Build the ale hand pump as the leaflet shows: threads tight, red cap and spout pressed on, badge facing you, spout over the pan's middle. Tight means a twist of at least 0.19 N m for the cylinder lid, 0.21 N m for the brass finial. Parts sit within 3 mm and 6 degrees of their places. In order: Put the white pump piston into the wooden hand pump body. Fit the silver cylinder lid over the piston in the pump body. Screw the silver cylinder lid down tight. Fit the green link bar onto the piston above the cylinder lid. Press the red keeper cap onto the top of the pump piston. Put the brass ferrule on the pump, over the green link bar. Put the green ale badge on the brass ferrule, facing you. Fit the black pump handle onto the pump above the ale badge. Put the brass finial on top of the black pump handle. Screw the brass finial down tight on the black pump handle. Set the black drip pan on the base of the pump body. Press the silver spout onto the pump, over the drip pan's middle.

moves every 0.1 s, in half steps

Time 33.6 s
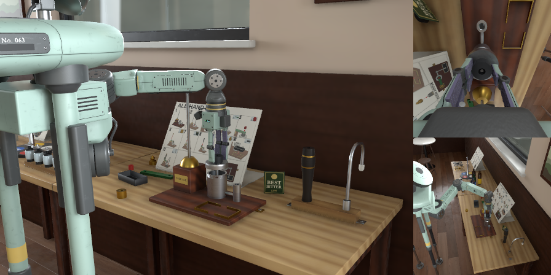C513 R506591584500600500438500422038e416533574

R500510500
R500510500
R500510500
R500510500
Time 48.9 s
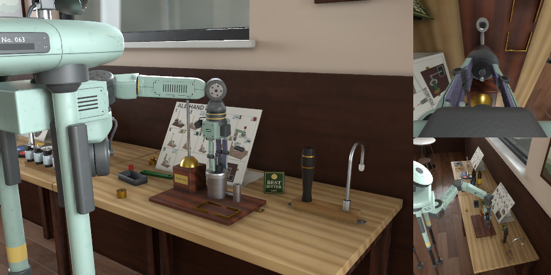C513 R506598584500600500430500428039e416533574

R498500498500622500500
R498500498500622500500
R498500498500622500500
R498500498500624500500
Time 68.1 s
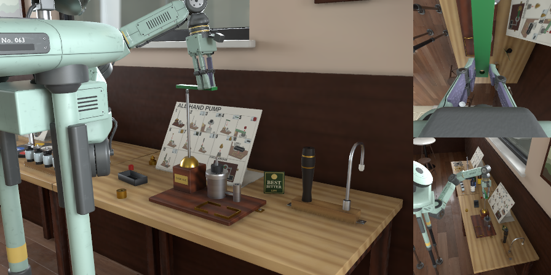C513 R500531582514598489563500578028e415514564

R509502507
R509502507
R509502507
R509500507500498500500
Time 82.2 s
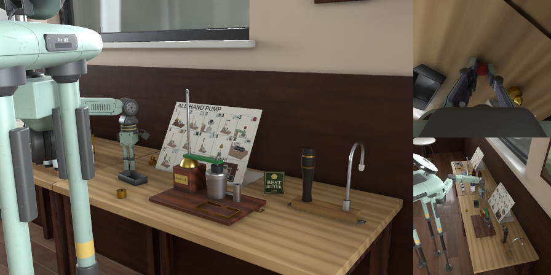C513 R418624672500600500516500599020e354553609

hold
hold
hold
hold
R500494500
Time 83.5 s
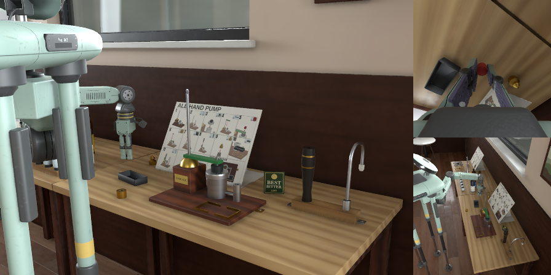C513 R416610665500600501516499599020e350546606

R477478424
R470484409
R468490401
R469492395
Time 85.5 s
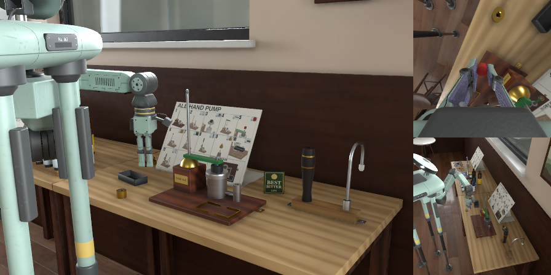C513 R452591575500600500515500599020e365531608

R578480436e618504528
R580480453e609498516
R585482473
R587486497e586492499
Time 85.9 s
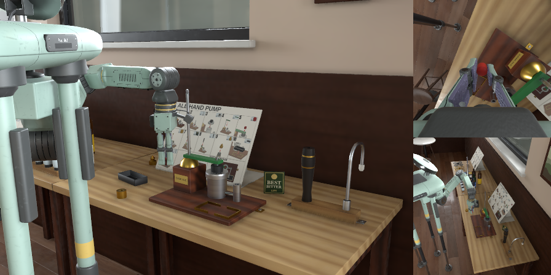C513 R470587566499600500515500599020e389529612

R593488518e586524507
R595490534e578534507
R596492547e570522498
R594492550
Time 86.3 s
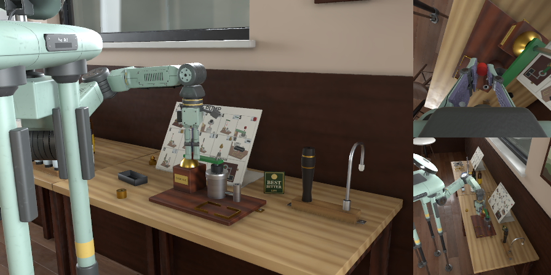C513 R490585574499600499515501599020e407534612

R586492548
R573494542
R561494535
R542496524
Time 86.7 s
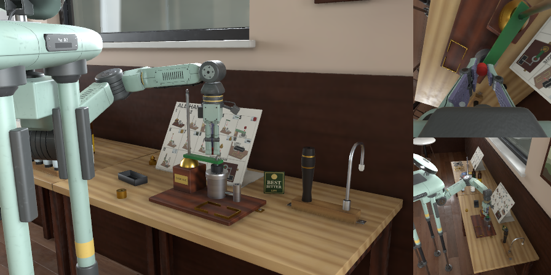C513 R505584582499600499515501599020e418534610

R527496516
R511500509
hold
R500500500
hold
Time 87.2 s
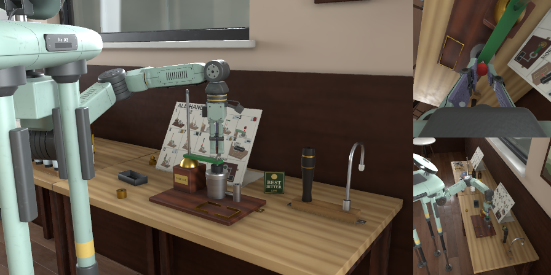C513 R507583583500600500516500599020e421534609

hold
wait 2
Re496486496
Re493460487
Re490440479
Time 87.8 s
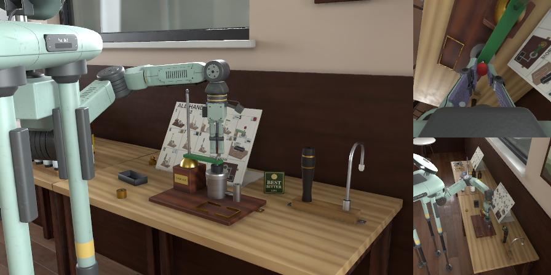C513 R507583583500600500516500599020e420531608

Re490436475
Re490438471
R500500500e493438467
Re495448469
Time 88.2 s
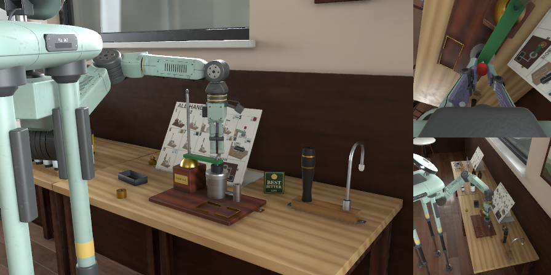C513 R507584583500600500515500599020e418517602

hold
hold
hold
hold
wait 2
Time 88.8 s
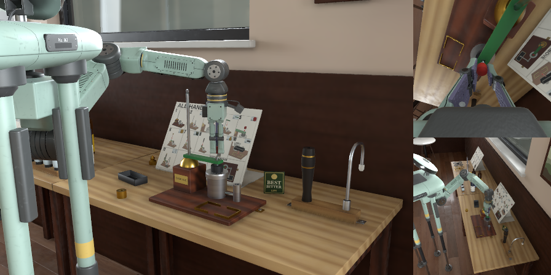C513 R507583583500600500516500599020e418514599

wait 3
R498504502e499508506
R498508502e499516512
R498510504e499520514
R498510504e499522514
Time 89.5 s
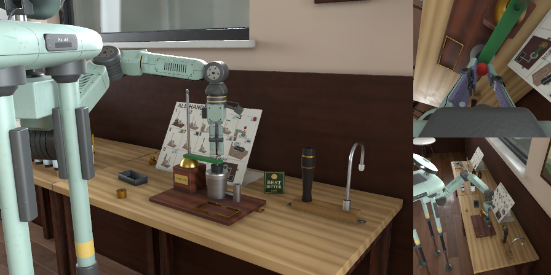C513 R507585584500600500516500599020e418517601

R498510504e499522512
R498512502e501522512
R498512500e501522512
R500510500e503522512
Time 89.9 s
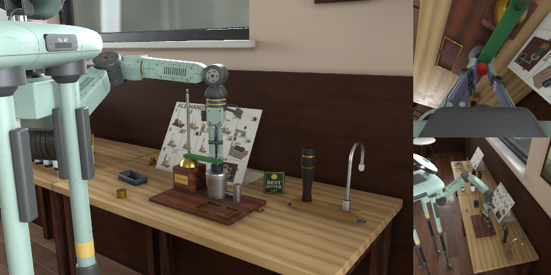C513 R506587584500600500516500599020e418521604

R500508500e503522510
R500506500e503516506
Re502508502
hold
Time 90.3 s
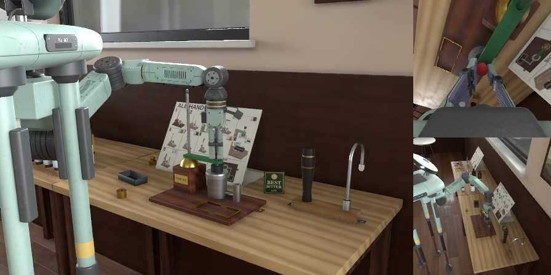C513 R506588584500600500516500599020e418525606

R500500500
hold
R500502500
R500504500e501512506
R500508500e503522510
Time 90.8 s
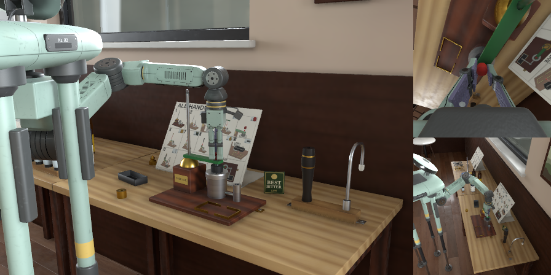C513 R506589584500600500516500599020e418526606

R500512500e503526510
R500514500e503526510
R500518500e503526510
R500522500e505526508
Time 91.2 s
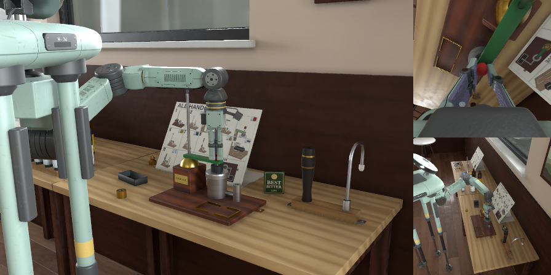C513 R506589584501600500515500599020e419530608

R500524500e505530508
R500526500e503528508
Re501518506
hold
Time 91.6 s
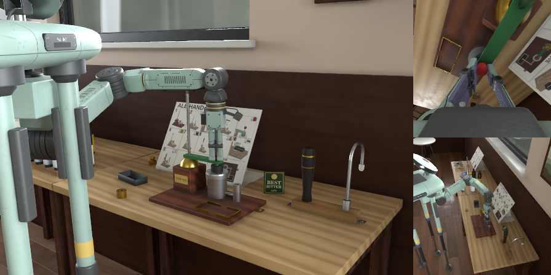C513 R506590584501600500515499599020e419533609

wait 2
R500520502
R500516502
R500510500
R500504500
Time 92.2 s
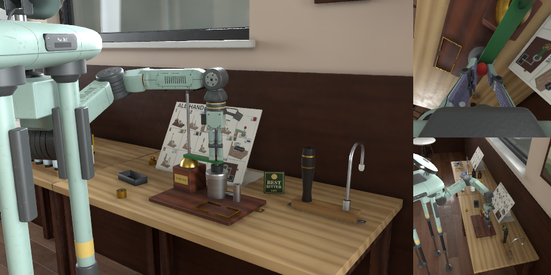C513 R506590584500600500515500599020e419533609

R500500500
R500496500
hold
hold
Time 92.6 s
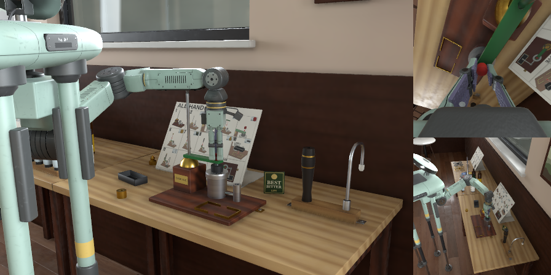C513 R506589584500600500516500599020e419533609

hold
R500498500
hold
hold
R500498500500500500518
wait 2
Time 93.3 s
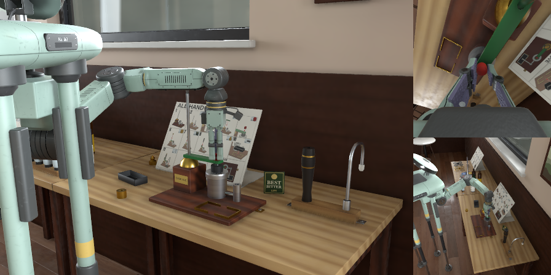C513 R506589584500600500516500599024e419533609

hold
hold
hold
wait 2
R500496500
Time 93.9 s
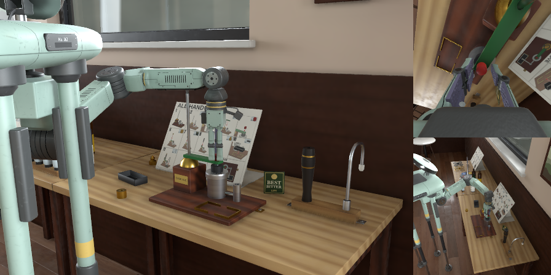C513 R506589584500600500516500599038e419533609

R498488500
R490482497500504498500
R480480494501508494520
R463482489499512490500
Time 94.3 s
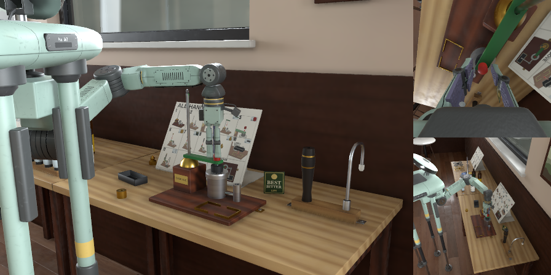C513 R504586583502600500518500598040e416532609

R445486483495518486500
R426496477494524481500
R412506472492528477500
R404512472490530477500
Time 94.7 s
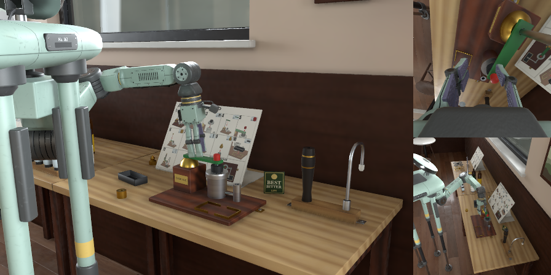C513 R489584579515599495534499594058e396535614

R400516473486534475500
R399518483484534477500e363600502
R400520497484534477500
R406522514484534479500
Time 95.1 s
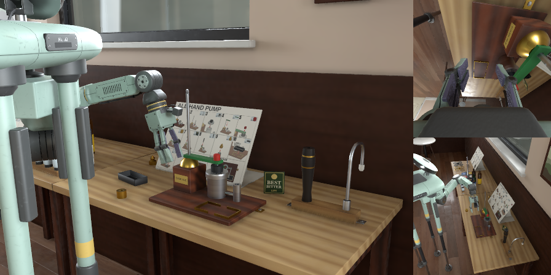C513 R468588575530593481555499583058e367554614

R407524528482534480500
R410526542480534480500
R411528551477534482500
R411528556477536484500
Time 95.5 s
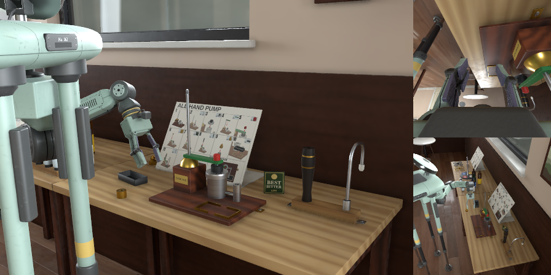C513 R449593583537584461574499568058e344579602

R411528558477536484500
R413528557477534486500e459528460
R419526551477532490500e458478474
R430522544481526492500e467452487
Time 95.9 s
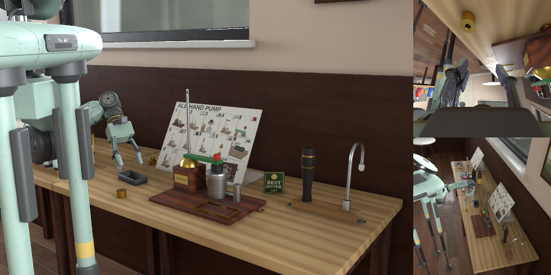C513 R430598594534571439588499548058e335587593

R445518535484520495500e478452496
R460512527488514497500e488462501
R474508518494510497500e494474501
hold
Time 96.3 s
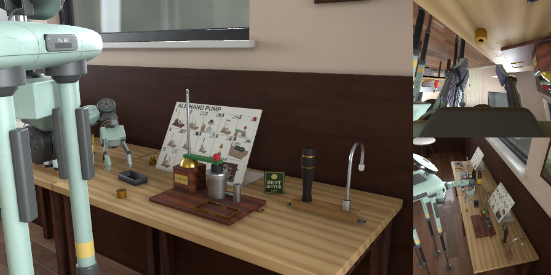C513 R421601600529564429593499538058e331579592

hold
R500500500500500502500
hold
hold
